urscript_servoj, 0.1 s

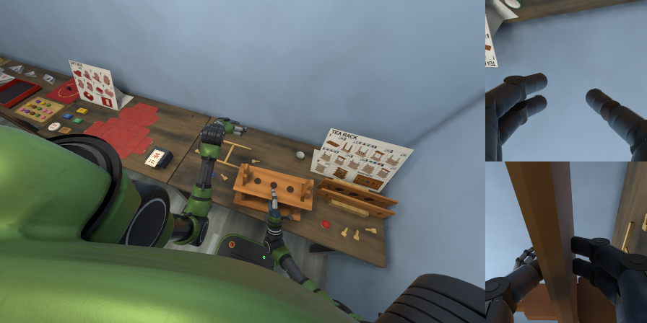R joints -49 -21 78 -159 -82 -26, 397 -24 979, 95 32 7, 8 1 -100, 6, tips 0 -12 145, 12 11 146, -12 10 146. L joints 6 0 121 -8 -59 -101, 624 218 1118, 71 -45 -54, 49 87 -8, 36, tips 0 27 145, 12 -26 147, -12 -25 146. Torso joints 730. Base. Camera 96 22 1720, 48 17 -86, 33 -94 0
servoj([-0.8569, -0.3693, 1.3694, -2.7766, -1.4239, -0.4605]) # right
rq_move(244) # right
set_thumb([0.000, -0.012, 0.145]) # right
set_index([0.012, 0.011, 0.146]) # right
set_middle([-0.012, 0.010, 0.146]) # right
servoj([0.1044, 0.0015, 2.1194, -0.1400, -1.0348, -1.7647]) # left
rq_move(182) # left
set_thumb([0.000, 0.027, 0.145]) # left
set_index([0.012, -0.026, 0.147]) # left
set_middle([-0.012, -0.025, 0.146]) # left
set_torso([0.730])
set_base([0.000, 0.000, 0.0000])

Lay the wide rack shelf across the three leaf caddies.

servoj([-0.8588, -0.3460, 1.3117, -2.7800, -1.4637, -0.4491]) # right
rq_move(255) # right
set_thumb([0.000, 0.012, 0.132]) # right
set_index([0.012, -0.010, 0.136]) # right
set_middle([-0.012, -0.012, 0.135]) # right
set_thumb([0.000, 0.028, 0.145]) # left
set_index([0.012, -0.026, 0.146]) # left
set_middle([-0.012, -0.026, 0.146]) # left
set_base([0.000, 0.000, -0.0002])
